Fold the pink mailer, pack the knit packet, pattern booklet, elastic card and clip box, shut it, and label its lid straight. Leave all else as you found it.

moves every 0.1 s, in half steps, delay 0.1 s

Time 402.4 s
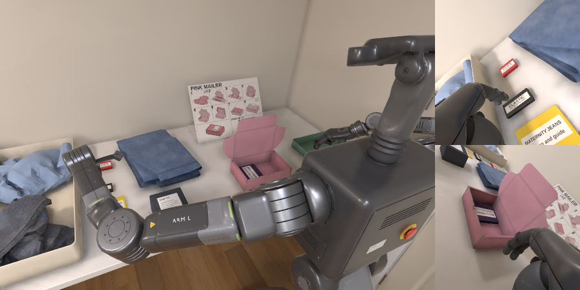C534 R623658476483598505406482528060t515509624i524585625m507584625r490540566l479539560e715595425 L403667419500600500543500410096t515512623i524396625m506394625r490460566l478461560e462620337

L497570500
hold
hold
hold
hold
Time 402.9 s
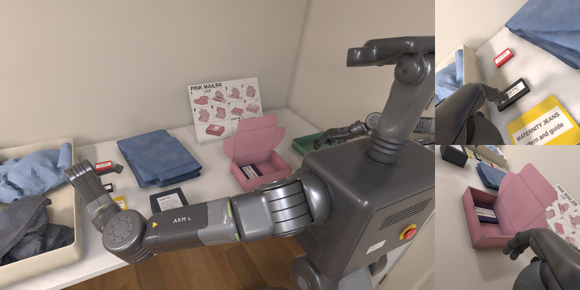C534 R623658476483598505406482528060t515509624i524585625m507584625r490540566l479539560e715595425 L402678419501600500544500410096t515512623i524396625m506394625r490460566l478461560e463625339

hold
hold
L501498502
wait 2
L501522502
L500546500
L499564498498500501500
L498560497500500503500
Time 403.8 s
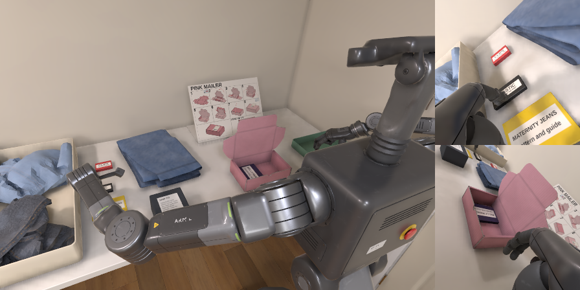C534 R624658476483598505406482528060t515509624i524585625m507584625r490540566l479539560e715595425 L402684419501600500544500410096t515512623i524396625m506394625r490460566l478461560e464626340

L500544500
L500528500
L500518500
L500514500
L500508500
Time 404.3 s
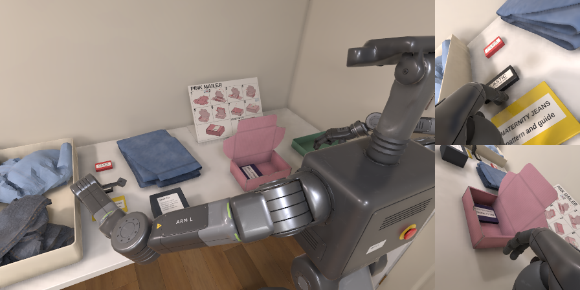C534 R623658476483598505406482528060t515509624i524585625m507584625r490540566l479539560e715595425 L402693418499600500544500410096t515512623i524396625m506394625r490460566l478461560e466630343

hold
hold
Lt500493501i500506500m500506500
Lt500487501i500511500m500512500
Lt500485501i500512500m500513500
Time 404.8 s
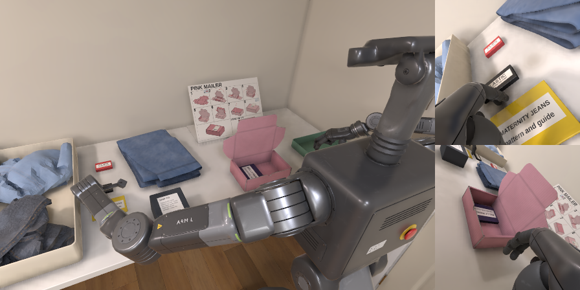C534 R624658476483598505406482528060t515509624i524585625m507584625r490540566l479539560e715595425 L402693419499600501544501410096t515510623i524399625m506395625r490460566l478461560e466631343

Li500512500m500513501
Lt500504501i500500501m500513501
Lt500480504i500504501m500500501
Lt501445498m500499500r500500498l501500498
Li500504500r500500497
